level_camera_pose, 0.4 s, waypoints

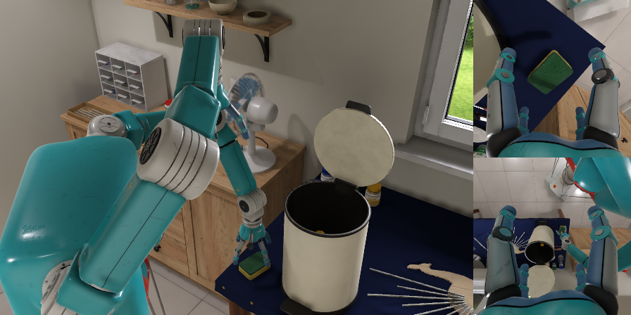R -68 532 857, 0 100 0, -15 0 99, 126, tips 0 -73 123, 72 0 123, 0 72 123, -72 0 123. L 20 1176 1175, 0 100 0, -78 0 -63, 126, tips 0 73 123, 73 0 123, 0 -73 123, -73 0 123. Camera 2023, -2 56 83, 100 3 0
R483633464500600500485500599126t500500500i500500500m500500500r500500500 L505794544500600500422500437126t500500500i500500500m500500500r500500500

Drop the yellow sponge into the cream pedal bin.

L506801545500600500422500437110t500487500i488500500m500512500r512500500
